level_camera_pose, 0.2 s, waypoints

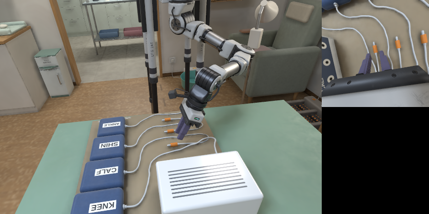R 41 509 564, -41 90 -11, -14 6 99, 25. Base. Camera 574, -3 57 82, 100 6 0
R510627391459590489486506599025 B500500500

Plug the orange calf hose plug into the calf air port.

R507633390458590489487506599025
